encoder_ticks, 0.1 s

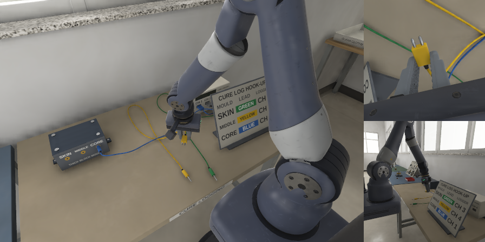R joints -17 35 110 -26 30 -98, 436 67 93, 18 -17 -97, 68 74 0, 19. Torso joints 532. Base. Camera -18 364 645, 64 -40 -66, -53 -85 -1
1850,2446,3303,1755,2390,931,19,532,0,0,2048

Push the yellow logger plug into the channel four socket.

1882,2482,3227,1702,2472,1114,0,532,0,0,2048
